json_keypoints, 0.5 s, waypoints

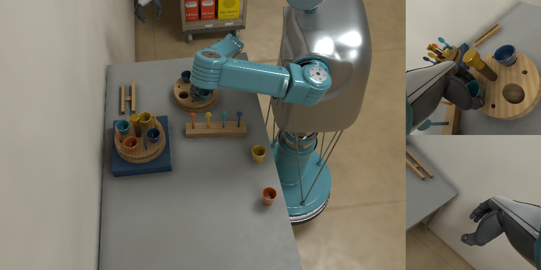R 673 -255 137, -1 0 -100, 95 32 -1, 44, tips 15 17 125, 21 76 126, 5 76 125. L 410 72 63, -2 2 -100, -83 -56 0, 41, tips 15 -19 125, 21 -75 125, 4 -76 125. Base. Camera 273 1056 1170, 9 -58 -81, -99 -12 -2
{"right": {"points": [673.9, -255.2, 257.3, 642.7, -265.6, 137.5, 703.7, -245.3, 137.1], "thumb": [15.1, 16.8, 124.8], "index": [21.3, 75.9, 125.6], "middle": [4.6, 76.2, 125.3]}, "left": {"points": [412.7, 70.2, 182.7, 385.1, 55.5, 62.9, 435.8, 89.4, 62.6], "thumb": [14.9, -19.3, 124.7], "index": [21.3, -75.0, 125.1], "middle": [4.0, -75.6, 125.3]}, "base": [0.0, 0.0, 0.000]}

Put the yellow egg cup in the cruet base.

{"right": {"points": [673.8, -255.2, 257.5, 642.5, -265.6, 137.7, 703.8, -245.2, 137.3], "thumb": [15.2, 16.9, 124.8], "index": [21.3, 76.0, 125.6], "middle": [4.7, 76.1, 125.9]}, "left": {"points": [411.3, 71.7, 238.7, 375.5, 48.8, 118.8, 445.7, 95.7, 118.6], "thumb": [14.8, -6.9, 124.7], "index": [21.4, -86.2, 125.1], "middle": [3.9, -85.9, 125.3]}, "base": [-0.1, 0.1, 0.000]}
